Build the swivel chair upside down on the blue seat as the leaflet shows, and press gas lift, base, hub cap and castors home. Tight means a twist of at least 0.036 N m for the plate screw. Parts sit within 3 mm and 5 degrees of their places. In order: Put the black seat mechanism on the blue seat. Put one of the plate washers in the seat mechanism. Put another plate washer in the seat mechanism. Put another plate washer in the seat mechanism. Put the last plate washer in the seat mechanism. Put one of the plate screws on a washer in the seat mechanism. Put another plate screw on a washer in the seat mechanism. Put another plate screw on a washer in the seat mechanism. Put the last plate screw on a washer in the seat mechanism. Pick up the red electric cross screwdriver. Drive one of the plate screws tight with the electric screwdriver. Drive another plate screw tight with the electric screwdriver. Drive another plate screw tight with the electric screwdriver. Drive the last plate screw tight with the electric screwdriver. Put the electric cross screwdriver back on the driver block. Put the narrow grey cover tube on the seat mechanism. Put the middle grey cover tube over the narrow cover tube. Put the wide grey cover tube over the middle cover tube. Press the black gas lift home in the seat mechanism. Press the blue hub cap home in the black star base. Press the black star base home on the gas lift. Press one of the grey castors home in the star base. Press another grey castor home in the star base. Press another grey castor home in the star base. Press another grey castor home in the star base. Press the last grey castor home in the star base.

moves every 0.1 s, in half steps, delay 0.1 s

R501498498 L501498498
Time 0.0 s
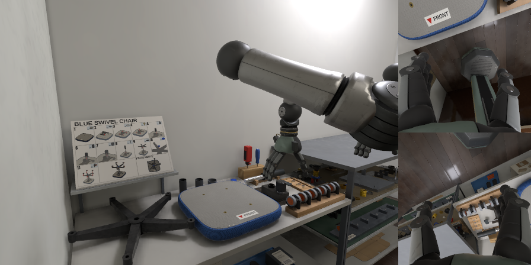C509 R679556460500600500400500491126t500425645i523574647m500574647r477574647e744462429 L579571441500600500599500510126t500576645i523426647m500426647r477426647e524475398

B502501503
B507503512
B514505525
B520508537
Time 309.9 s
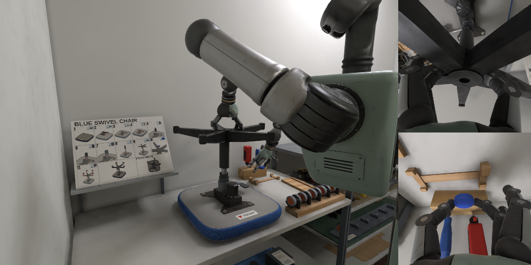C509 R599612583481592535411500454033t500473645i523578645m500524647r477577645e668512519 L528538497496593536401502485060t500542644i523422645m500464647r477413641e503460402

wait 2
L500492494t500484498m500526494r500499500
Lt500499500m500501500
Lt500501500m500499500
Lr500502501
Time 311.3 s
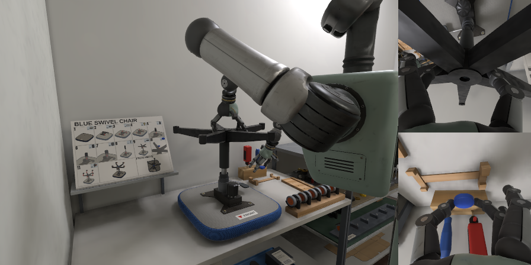C509 R599611582481592536411500454033t500473645i523578645m500524647r477577645e668512519 L528538496496593536401502485089t500554645i523406636m500448647r477402633e503460402

L501496498
L501492498i500496497r500498498
L499482496i500492493r500498499
L499472496i500493494
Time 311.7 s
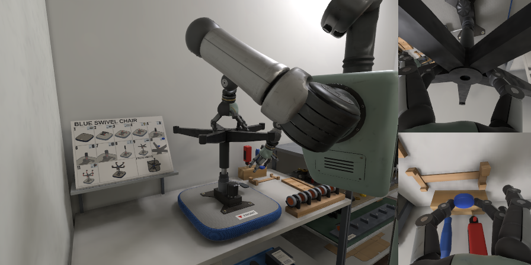C509 R599611582481592536411500454033t500473645i523578645m500524647r477577645e668512519 L528537497496593536401502485086t500552645i523403634m500449647r477398629e503460402

L497464495i500496496
L494460491e510480489
L484454477
L468454459499500498500
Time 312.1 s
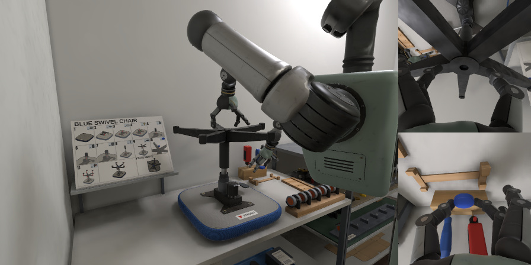C509 R599611582481592536411500454033t500473645i523578645m500524647r477577645e668512519 L527529496496593537401502485086t500552645i523398629m500449647r477397629e505456399

L451456438
L434460420499502496500
L425464410e458492410
L419470405498500499500
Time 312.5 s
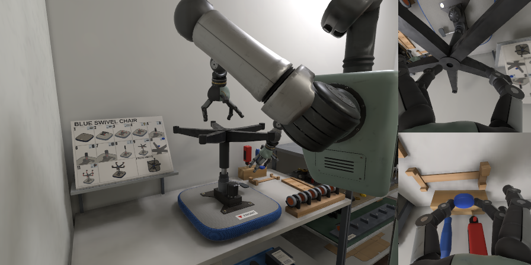C509 R599611582481592536411500454033t500473645i523578645m500524647r477577645e668512519 L515520481499593536401504486086t500552645i523397629m500449647r477397629e498453385

L422478407498500499500
L418488408498500499500
L416498408e473516414
L412506409e478520415
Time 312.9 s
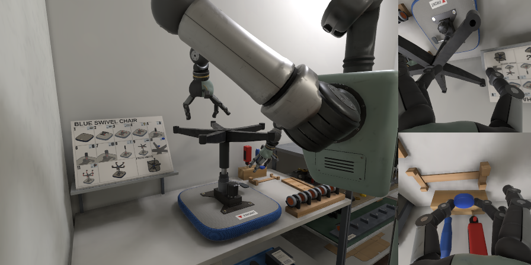C509 R599611582481592536411500454033t500473645i523578645m500524647r477577645e668512519 L498516461500593536401505486086t500552645i523397629m500449647r477397629e489454364

L415516413e477530421
L418528414e479536427
L419540418
L420550422501498502500
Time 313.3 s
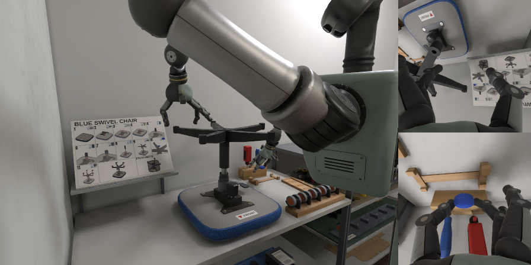C509 R599611582481592536411500454033t500473645i523578645m500524647r477577645e668512519 L479521442500593536401506486086t500552645i523397629m500449647r477397629e484461344

L425562427501498504500
L432574431
L445576440501500504500e492548453
L456576450
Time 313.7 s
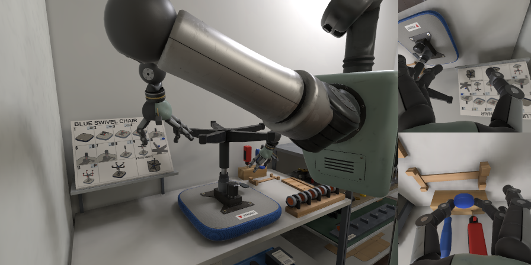C509 R599611582481592536411500454033t500473645i523578645m500524647r477577645e668512519 L463536426499593536401504486086t500552645i523397629m500449647r477397629e480473330

L471560462501500504500
L483540475
L493520487501498502500
L498508494
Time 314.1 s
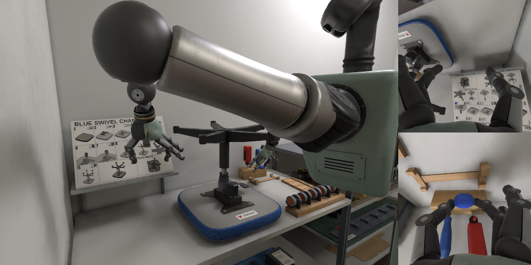C509 R598611582481592536411500454033t500473645i523578645m500524647r477577645e668512519 L457548419497593537401502486086t500552645i523397629m500449647r477397629e480482322

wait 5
L502498499
hold
hold
hold
R501496498 L501496498
R501488498e496492501 L501490498e500486506
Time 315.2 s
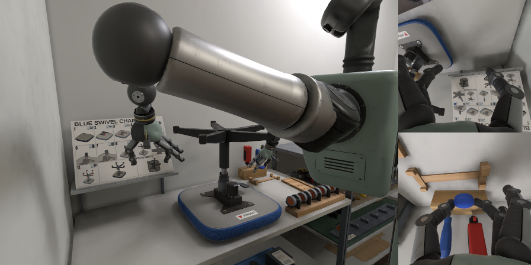C509 R599611582481592536411500454033t500473645i523578645m500524647r477577645e668512519 L457549419496593537401502485086t500552645i523397629m500449647r477397629e480482322

R500478500e494480502 L502480499e500474506
R500468500e494470502 L502468499e499466504
R501460498e496462501 L501460498e499460504
R501452498e498458501 L501452496e499456504
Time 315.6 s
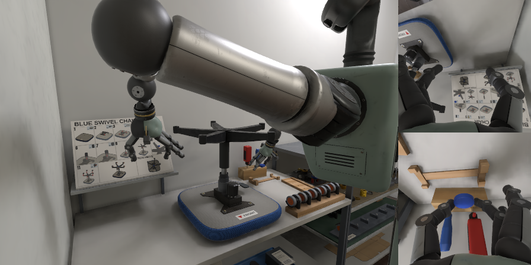C509 R598607582481591536411500454033t500473645i523578645m500524647r477577645e668508519 L458545419496593537401502485086t500552645i523397629m500449647r477397629e480478322

R501444498e498456501 L501446496e500452506
R501446498e496454501 L501448498e500452506
R501454498e494456502 L502454499e498456507
R499458498e492458502 L500458500e498458507
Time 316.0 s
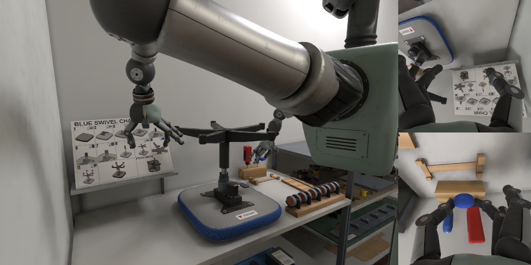C509 R599596582481591536411500454033t500473645i523578645m500524647r477577645e669498519 L458533419496593537401502485086t500552645i523397629m500449647r477397629e480468322

R499458498e494460502 L499458498e499456504
R499456498e494460502 L501456498e499456504
R501456498e496458501 L501456498e499456504
R502454499e496458501 L501456498e499456504
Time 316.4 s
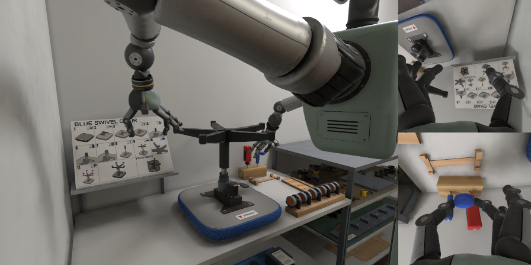C509 R598587582481592536411500454033t500473645i523578645m500524647r477577645e669488519 L457524419496593537401502485086t500552645i523397629m500449647r477397629e480458322

R501454498e496458501 L501454498e499456504
R501460498e494460502 L501460498e497458505
R499456498e494458502 L501458498e497456505
R499452498e494456502 L501454498e499454504
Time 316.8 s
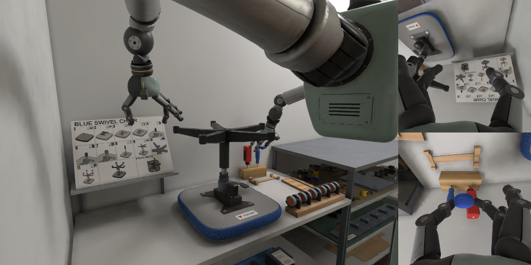C509 R599577582481592536411500454033t500473645i523578645m500524647r477577645e669479519 L457515419496593537401502485086t500552645i523397629m500449647r477397629e480449322

R501452498e494456502 L501452498e499454504
R501456498e494456502 L501456498e500456506
R501460498e494462502 L501462498e500460506
R501464498e494466502 L501464498e497464505
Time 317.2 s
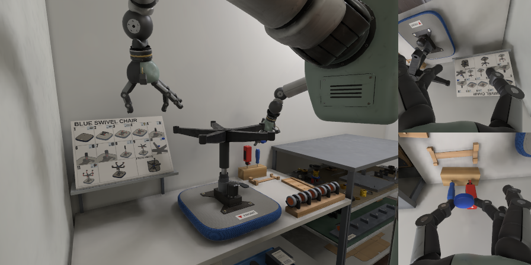C509 R599567582481591536411500454033t500473645i523578645m500524647r477577645e669469519 L457505419496593537401502485086t500552645i523397629m500449647r477397629e480439322

R501460498e494462502 L501462498e497460505
R500460500e492458502 L501462498e497456505
R501468498e490464503 L501468498e497460505
R501478498e492476502 L501478498e499472504
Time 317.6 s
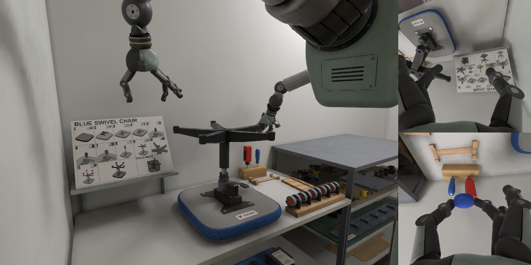C509 R598559582481592536411500454033t500473645i523578645m500524647r477577645e668460519 L457497419496593537401502485086t500552645i523397629m500449647r477397629e480431322

Le499490504
hold
hold
hold
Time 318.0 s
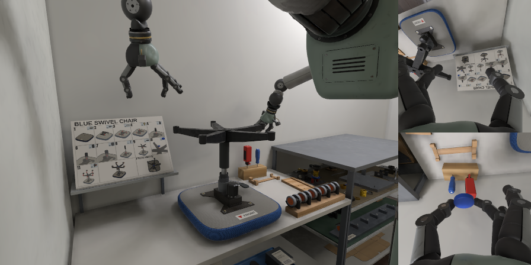C509 R598557582481592536411500454033t500473645i523578645m500524647r477577645e668457519 L457495419496593537401502485086t500552645i523397629m500449647r477397629e480428322

hold
R496488491500498500500
R487476481500494500500
R473460468499488498500
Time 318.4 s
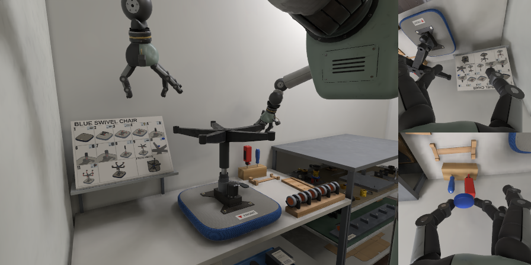C509 R598556581481592535412500453033t500473645i523578645m500524647r477577645e668457519 L458494419496593537401502485086t500552645i523397629m500449647r477397629e480428321

R463444454497482497500
R451432440497478497500
R443426432498474499500
R438430429498474499500
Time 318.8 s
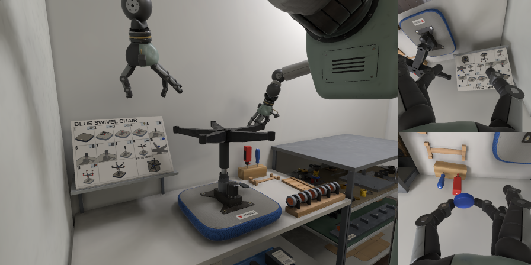C509 R588543570477592531420500441033t500473645i523578645m500524647r477577645e669454519 L457494419496593537401502485086t500552645i523397629m500449647r477397629e480428321

R437434426498474499500e473470507
R434440422498474499500
R432444421498472499500
R429450417498472501500
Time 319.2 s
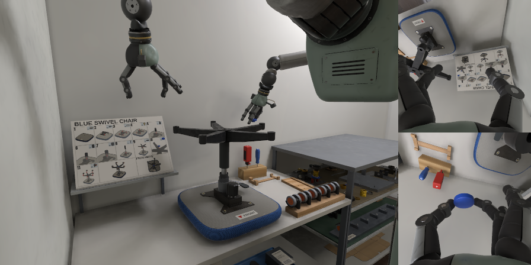C509 R574530554473593525433500426033t500473645i523578645m500524647r477577645e665448520 L457495419496593537401502485086t500552645i523397629m500449647r477397629e480429322

R431456417498474501500
R430462415498474501500
R428470415501474502500
R425478412501472502500e436478508
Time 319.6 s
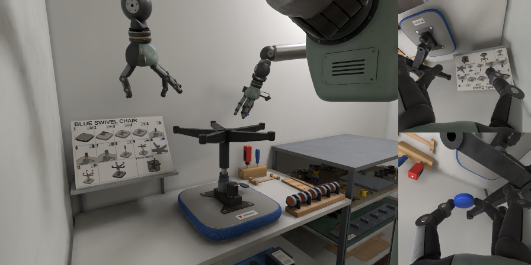C509 R558521535468593518450500413033t500473645i523578645m500524647r477577645e655444522 L457494419496593537401502485086t500552645i523397629m500449647r477397629e480428322

R425484412501472502500e429478506
R425492412501474504500e426486503
R430504413501474504500
R433512418501474504500
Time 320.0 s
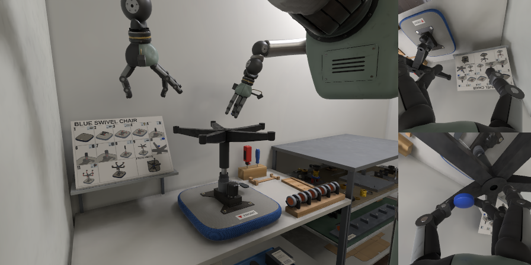C509 R541519516463592512468500405033t500473645i523578645m500524647r477577645e640440523 L457495419497593537401502485086t500552645i523397629m500449647r477397629e480428322

R440518429501478504500
R455522448499484504500
R472522464499488502500
R489516482501494502500
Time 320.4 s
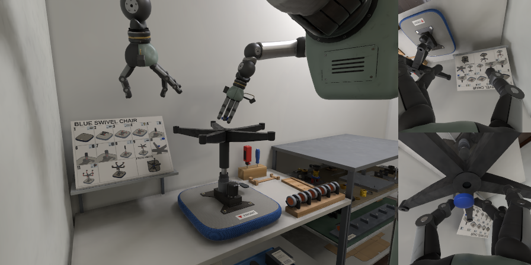C509 R529523502460592507483500401033t500473645i523578645m500524647r477577645e626442522 L457495419497593537401502485086t500552645i523397629m500449647r477397629e480428321

R498508494
R504504499
hold
hold
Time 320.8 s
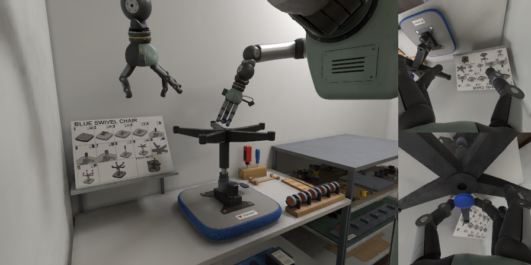C509 R528525500460591506485500401033t500473645i523578645m500524647r477577645e624443522 L457494419496593537401502485086t500552645i523397629m500449647r477397629e480428321

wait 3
R504498501
hold
R504498501
hold
